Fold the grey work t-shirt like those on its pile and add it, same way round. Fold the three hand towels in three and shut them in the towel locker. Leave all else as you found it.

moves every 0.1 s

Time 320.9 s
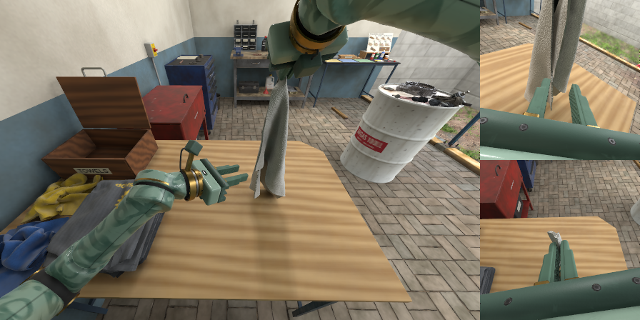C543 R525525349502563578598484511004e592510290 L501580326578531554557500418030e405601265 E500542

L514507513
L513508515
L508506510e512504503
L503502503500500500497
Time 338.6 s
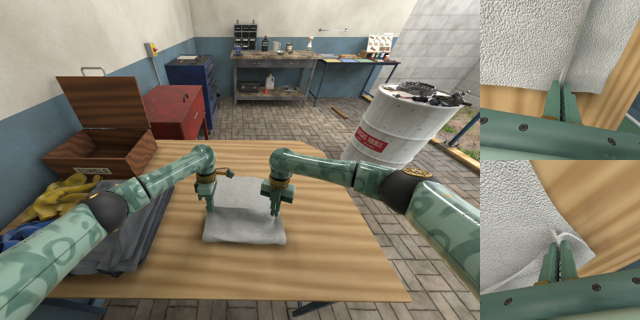C543 R533640326499594467590486459004e582566296 L472640332505594466498466406003e424579294 E500542

R500508509 L501507510499500500500
hold
hold
hold
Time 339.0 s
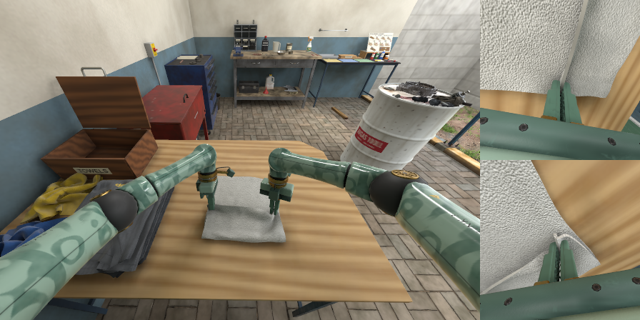C543 R533642328499594466590486459004e579567297 L472642335505594466498466406003e429579295 E500542

hold
hold
hold
R500499500500500500510 L500500502500500500510
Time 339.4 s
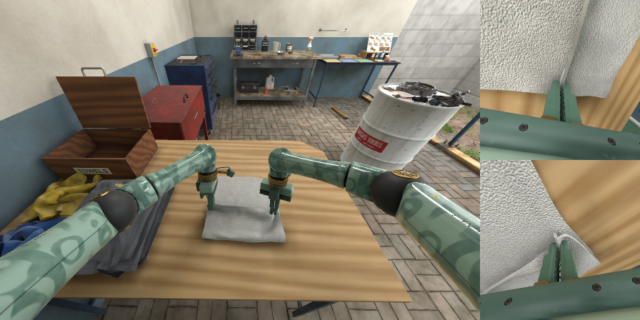C543 R533642328499594466590486459004e579567297 L472642335505594466498466406003e428579295 E500542

R500499501500500500518 L500500504500500500521
L500500506
R500498501500500500503 L500499507500500500503
R500494501 L500497510
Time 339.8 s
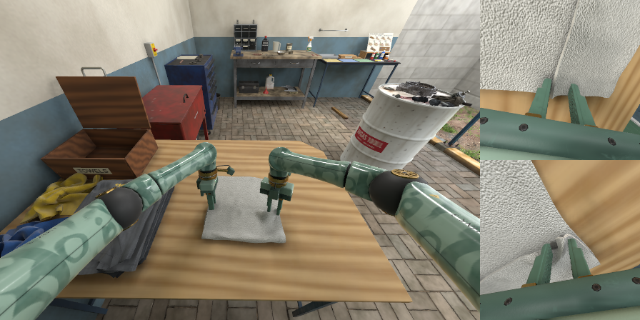C543 R533642329499594466590486459025e579567297 L472642338505594465498465406027e431578295 E500542

R500490501500500500503 L501495512501500500503
R501487501 L502493513
R501486501 L501493511500500500500
R500491500 L500494507
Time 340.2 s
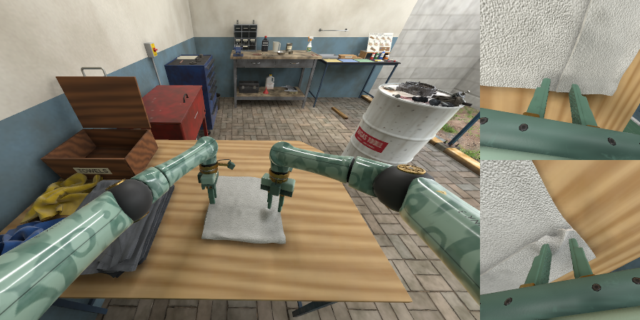C543 R533637330499594466590486459028e580564298 L472639343505594465498465406030e438574298 E500542

L500498502
hold
hold
R500494502501493501503 L501495503502500500503
R501488506502487502506 L501490507503501500505
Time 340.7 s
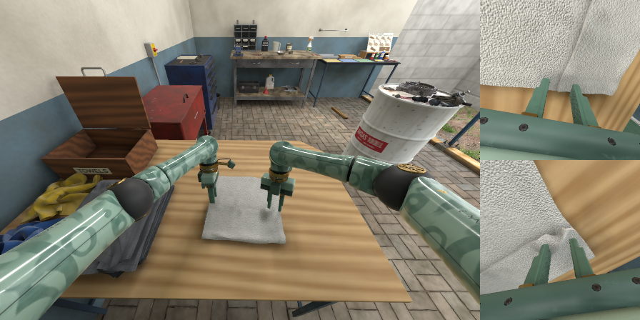C543 R533636330500594466591486462031e580563298 L472639344505594466498466406033e438573298 E500542

R501486509502485502500 L502485509504501501500
R501487510502485502503 L502485508504500501500
R501487511503484503500 L502485507504500500500
R501489511503484503503 L502486506503500500505
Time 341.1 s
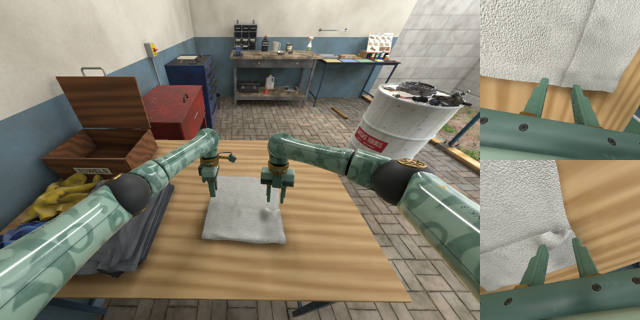C543 R533630334504595469598491484037e578561299 L473632348504596472497472404035e437570299 E500542

R501492511502484502500 L502489505503501501500
R501495510502484502500 L502493505503501500500
R501497508503484503500 L501496504503500500500
R500499507503484503500 L501498503503500500500
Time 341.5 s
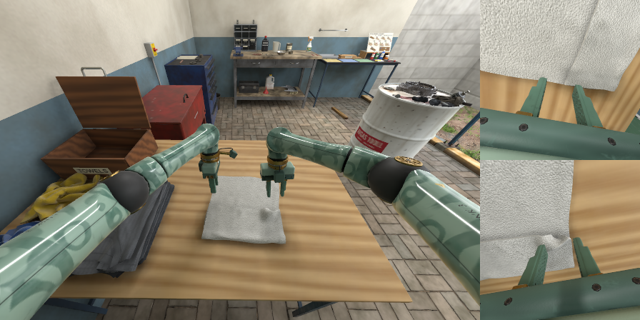C543 R534628339507596474600495507040e576560300 L474629350503597476497476403040e437569300 E500542

R501500507503483503500 L501500503503501501500
R501500507502483503500 L500500503503501501500
R501499507502483503500 L500500503503500500500
R500500507503483503500 L500500502504500500500
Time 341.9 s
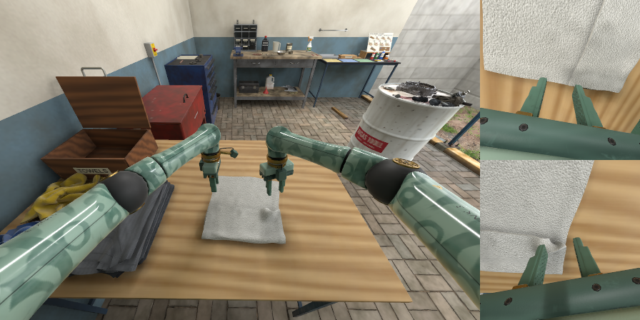C543 R534628342508597478595499532040e575562300 L474629351502598480496480402040e436569300 E500542

R500500506503483503500 L500500502
R500500506503483502500 L500500502503500500500
R501500506503483502500 L501500503503501500500
R500500506503484503500 L500500502503501501500
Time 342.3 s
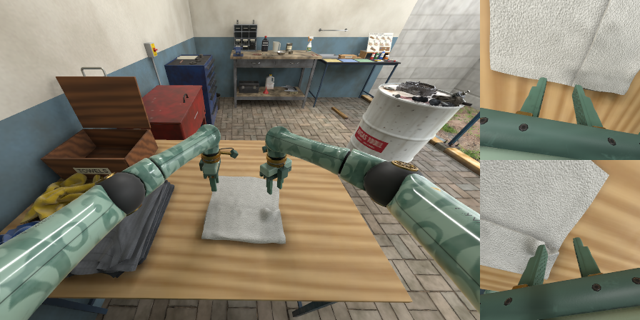C543 R534628345509598484583501555040e575563299 L474629353502599485496485401040e435570299 E500542

R501500506503483503500 L501500502503500501500
R501501506503483503500 L500501502503500500500
R500501506503483503500 L500501502503501500500
R500501505503483503500 L500500502503501500500
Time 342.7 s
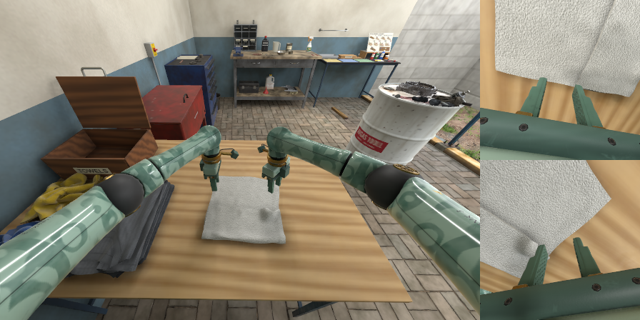C543 R534629348508599490567503575040e576565299 L474630354501599489495489401040e434571299 E500542

R500501504503483503500 L500500501503500500500
R500501504503483503500 L500500501503500500500
R500502504502483503500 L500501501504500501500
R500502504502484503500 L500501501
